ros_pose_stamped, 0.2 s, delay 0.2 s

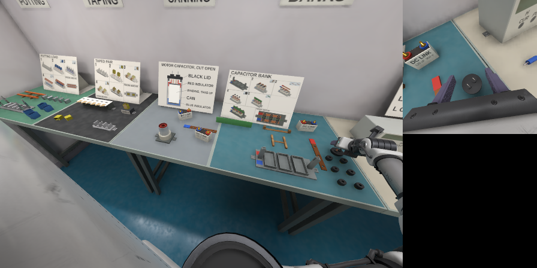R 972 -337 51, 76 -7 -64, -8 -100 1, 68. Base. Camera 242 42 535, 64 37 -67, 50 -87 0
pose: {position: {x: 0.9724, y: -0.3374, z: 0.0510}, orientation: {x: 0.905, y: -0.037, z: 0.423, w: 0.020}}
gripper: {position: 0.0683}
base: {forward: 0.0000, left: 0.0000, turn_left: 0.000}

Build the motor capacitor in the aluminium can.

pose: {position: {x: 0.9705, y: -0.3355, z: 0.0273}, orientation: {x: 0.905, y: -0.036, z: 0.423, w: 0.020}}
